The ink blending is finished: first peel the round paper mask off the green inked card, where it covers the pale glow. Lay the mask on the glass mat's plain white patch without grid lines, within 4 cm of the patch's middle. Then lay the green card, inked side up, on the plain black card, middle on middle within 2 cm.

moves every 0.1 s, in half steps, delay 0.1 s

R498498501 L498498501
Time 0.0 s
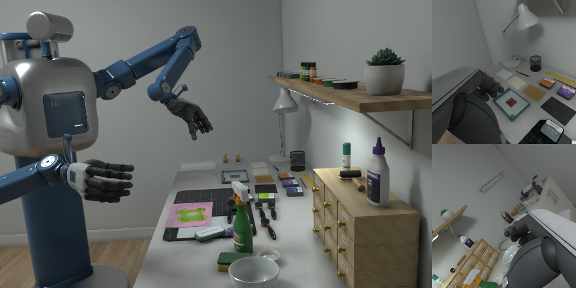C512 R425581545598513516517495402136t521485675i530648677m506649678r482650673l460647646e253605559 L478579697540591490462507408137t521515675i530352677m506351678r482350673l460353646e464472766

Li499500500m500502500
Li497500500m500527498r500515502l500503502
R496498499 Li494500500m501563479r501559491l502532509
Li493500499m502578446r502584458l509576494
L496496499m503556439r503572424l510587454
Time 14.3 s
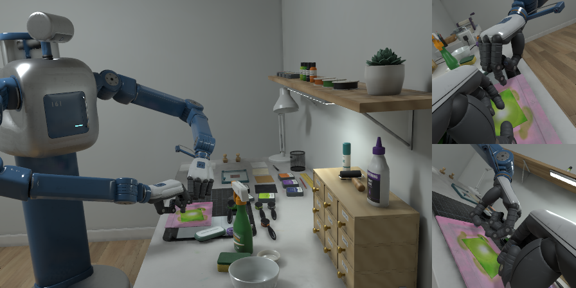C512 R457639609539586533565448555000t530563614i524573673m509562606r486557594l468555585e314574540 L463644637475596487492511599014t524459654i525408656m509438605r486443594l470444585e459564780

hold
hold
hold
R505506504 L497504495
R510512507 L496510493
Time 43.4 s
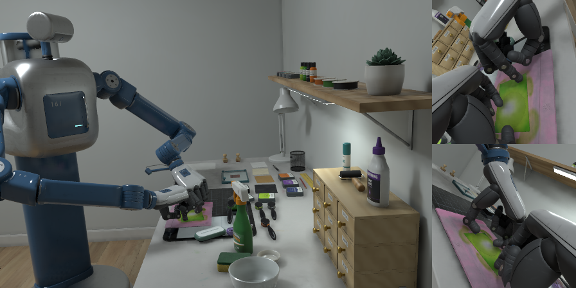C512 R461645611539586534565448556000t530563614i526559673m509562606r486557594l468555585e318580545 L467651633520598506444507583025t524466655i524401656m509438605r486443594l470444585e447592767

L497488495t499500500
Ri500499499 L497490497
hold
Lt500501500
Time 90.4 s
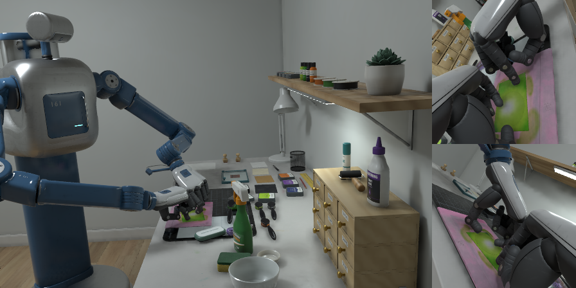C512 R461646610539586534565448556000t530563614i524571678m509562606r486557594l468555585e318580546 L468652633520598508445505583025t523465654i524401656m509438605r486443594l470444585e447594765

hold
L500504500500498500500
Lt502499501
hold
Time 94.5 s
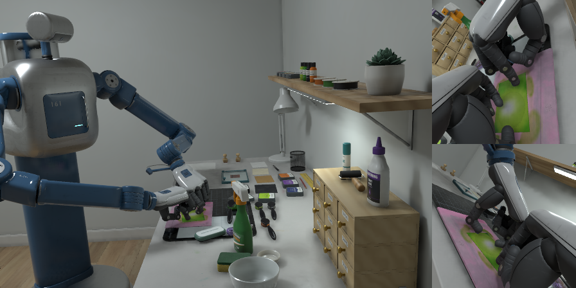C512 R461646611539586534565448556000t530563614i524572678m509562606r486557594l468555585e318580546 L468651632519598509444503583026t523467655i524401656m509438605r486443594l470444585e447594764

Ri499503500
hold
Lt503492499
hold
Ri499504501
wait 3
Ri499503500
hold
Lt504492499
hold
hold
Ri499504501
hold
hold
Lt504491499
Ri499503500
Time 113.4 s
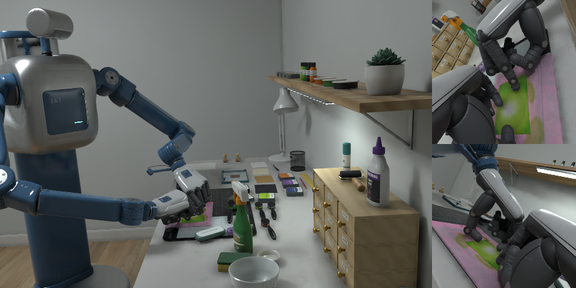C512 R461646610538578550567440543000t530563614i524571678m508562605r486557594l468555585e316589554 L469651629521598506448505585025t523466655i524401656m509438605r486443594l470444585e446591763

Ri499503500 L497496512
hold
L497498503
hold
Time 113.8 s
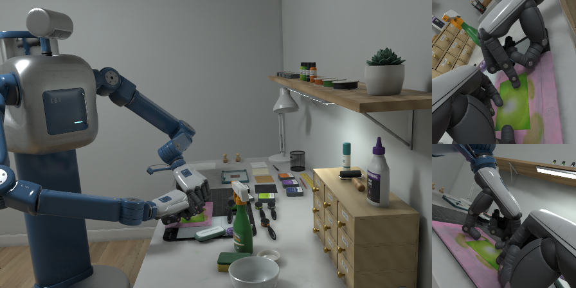C512 R461646610538578550567440543000t530563614i524571678m508562605r486557594l468555585e316589554 L469651630521598506448505585025t523466655i524401656m509438605r486443594l470444585e446590765

hold
L498500499
hold
Ri499504501 L498502499
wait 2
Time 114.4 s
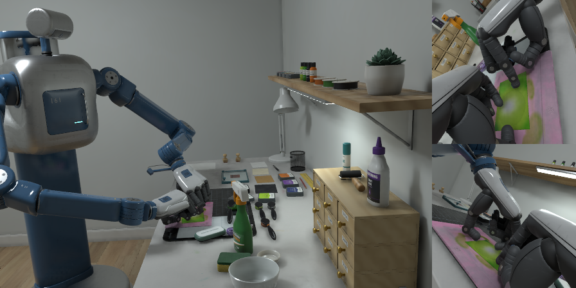C512 R461646610538578550567440543000t530563614i524571678m508562605r486557594l468555585e316589554 L469651630521598506448505585025t523466655i524401656m509438605r486443594l470444585e446591764

Ri499503500 L498500499
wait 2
Lt501501500
hold
L498500501
hold
Ri499504501
L498500499
Lt500501501
L499500498
Ri500502500
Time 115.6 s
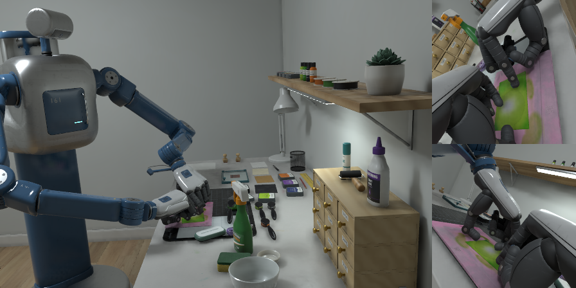C512 R461646610538578550567440543000t530563614i524571678m508562605r486557594l468555585e316589554 L469652630520598506448505585025t523466654i524401656m509438605r486443594l470444585e446591764

L499502498t501500502
hold
Ri499503501
Ri499504501 L498502499
Ri499503500
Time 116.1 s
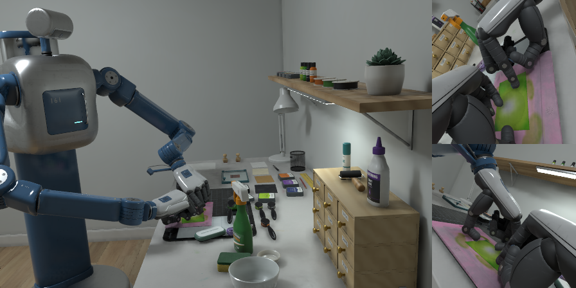C512 R461646610538578550567440544000t530563614i524571678m508562605r486557594l468555585e316589554 L469651630520598507448505585026t523466655i524401656m509438605r486443594l470444585e446591764

Ri500501500
L499502498
hold
hold
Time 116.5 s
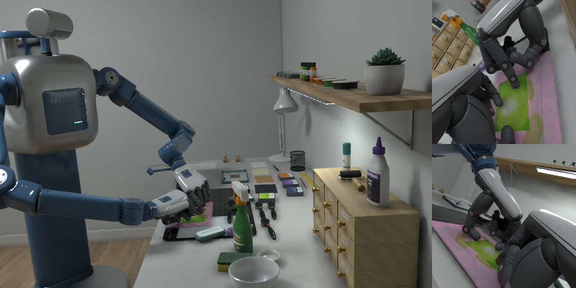C512 R461646610538578550567440543000t530563614i524571678m508562605r486557594l468555585e316589554 L469651630520598506448505585025t523466655i524401656m509438605r486443594l470444585e446591764

Lt502500501
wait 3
L498502499
L499502498
Ri499503500
hold
Lt502500500
hold
hold
Lt501499500
Ri499504501
hold
hold
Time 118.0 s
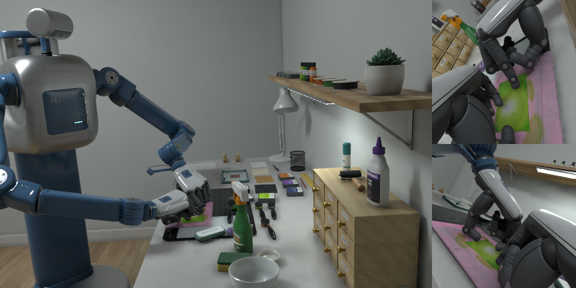C512 R461646610538578550567440543000t530563614i524571678m508562605r486557594l468555585e316589554 L469652630520598507448505585026t523466654i524401656m509438605r486443594l470444585e446591764

Ri499503500 L499500498
hold
Lt502498501
L497500497
hold
Ri499504501
L499502498
Lt502497500
hold
Ri499503500
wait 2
Re506500510 L499500498t502496500e497498495
hold
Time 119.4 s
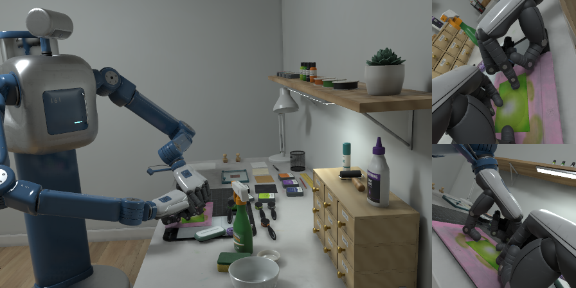C512 R461646610538578550567440543000t530563614i524571678m508562605r486557594l468555585e316589554 L469651629520598507448505586026t523467655i524401656m509438605r486443594l470444585e446591763

hold
L499500498
Ri499504501
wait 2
Lt502496499
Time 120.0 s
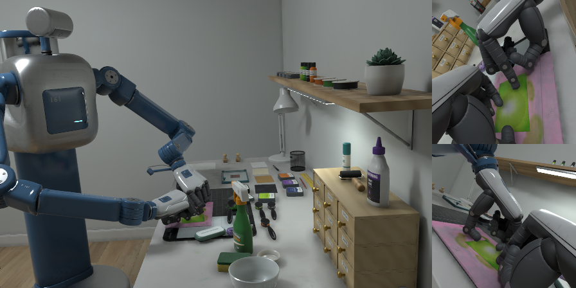C512 R461646610538578550567440544000t530563614i524571678m508562605r486557594l468555585e316588555 L469651629520598507448505586026t523466655i524401656m509438605r486443594l470444585e446590763

Ri499503500 L499498498
hold
hold
Lt502496499
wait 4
Ri499504501 L499496498
hold
hold
Lt502495498
Ri499503500
hold
L499496498t499502501
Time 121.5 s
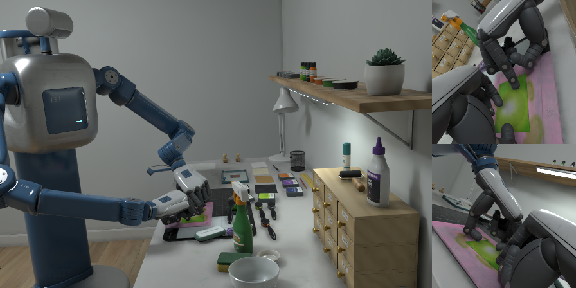C512 R461646610538578550567440544000t530563614i524571678m508562605r486557594l468555585e316588555 L469651629521598506448505586022t525462654i524401656m509438605r486443594l470444585e446590763

Lt498504501
Lt498504501
hold
hold
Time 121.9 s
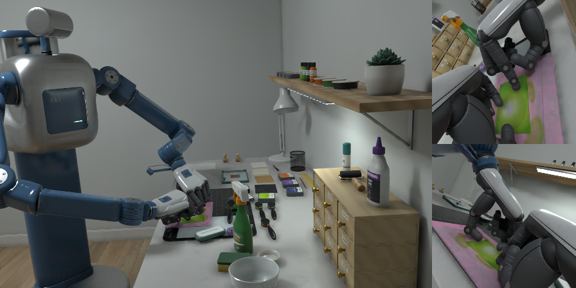C512 R461646610538578550567440544000t530563614i524571678m508562605r486557594l468555585e316588555 L469651629521598506448505585024t524465654i524401656m509438605r486443594l470444585e446591763

Ri499504501 L498498501
L497498503
L496498507
Ri499503500 L497498510
hold
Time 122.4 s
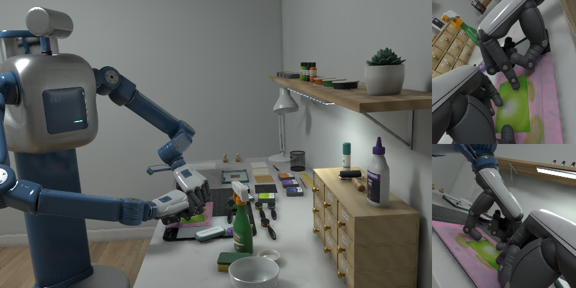C512 R461646610538578550567440544000t530563614i524571678m508562605r486557594l468555585e316588555 L469651630521598506448505585025t524465654i524401656m509438605r486443594l470444585e446590764

hold
hold
L496500499
Ri499504501
L498502501
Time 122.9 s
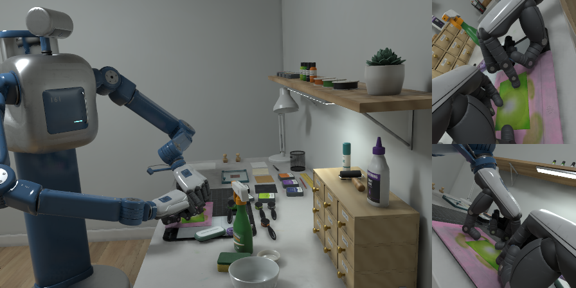C512 R461646610538578550567440544000t530563614i524571678m508562605r486557594l468555585e316588555 L469651630521598506448505585025t524466654i524401656m509438605r486443594l470444585e446590764

L498502501
Ri499503500
L498500499
Lt500501501
hold
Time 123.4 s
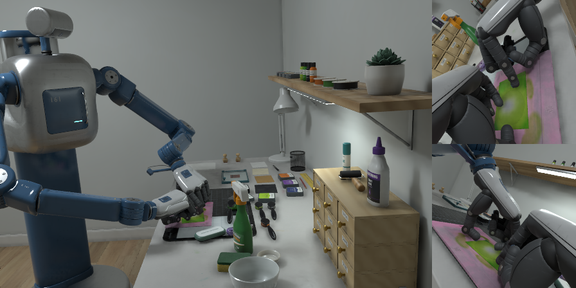C512 R461646610538578550567440544000t530563614i524571678m508562605r486557594l468555585e316588555 L469652630521598506448505585025t523465654i524401656m509438605r486443594l470444585e446590765

hold
L498502499
hold
Ri499504501
hold
Lt501501502
Ri499503500
hold
L500504500
L499504498
L499504498
hold
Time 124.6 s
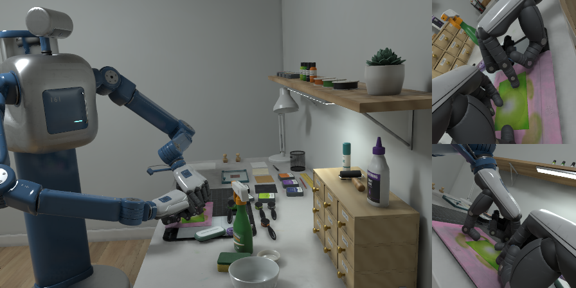C512 R461646610538578550567440544000t530563614i524571678m508562605r486557594l468555585e316588555 L469651630520598507448505585025t523466655i524401656m509438605r486443594l470444585e446590764

Lt502501501
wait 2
Ri499504501
L499504498t502500502
hold
Ri499503500
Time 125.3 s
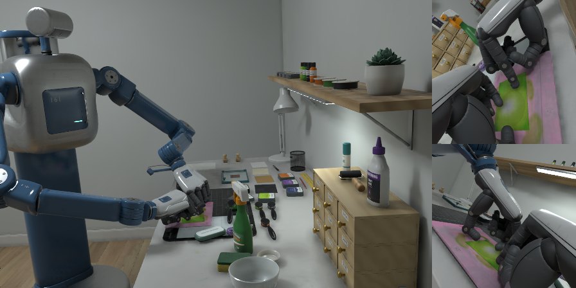C512 R461646610538578550567440544000t530563614i524571678m508562605r486557594l468555585e316588555 L469651630520598507448505585026t523466655i524401656m509438605r486443594l470444585e446590764

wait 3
L498504499
L499504498
hold
Lt502500501
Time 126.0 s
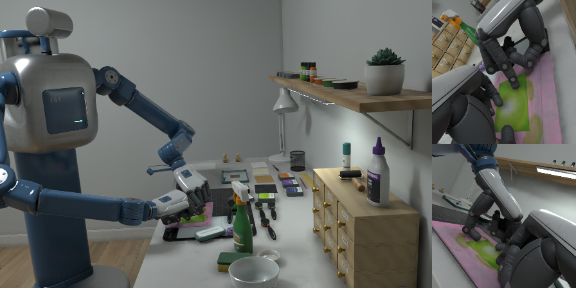C512 R461646610538578550567440544000t530563614i524571678m508562605r486557594l468555585e316588555 L469651629520598507448505585026t523466655i524401656m509438605r486443594l470444585e446590763

Ri499504501 L498504499
L498504499498500499500
hold
Ri499503500
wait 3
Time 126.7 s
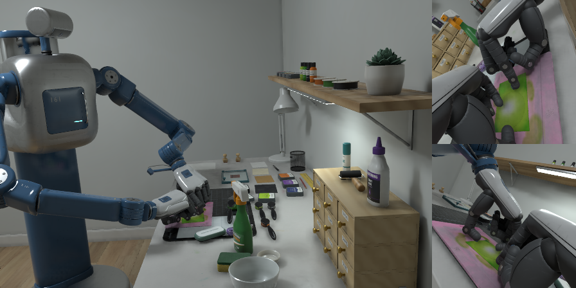C512 R461646610538578550567440544000t530563614i524571678m508562605r486557594l468555585e316588555 L469651629520598506448505586026t524467655i524401656m509438605r486443594l470444585e446590764

L499502498t502499501
hold
Ri499504501
hold
hold
hold
Ri500502500
Lt502498500
hold
Ri499504501
L499502498
hold
Ri499503500
Lt502497500
L499502498
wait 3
Ri499504501 L499502496
hold
Lt502496500
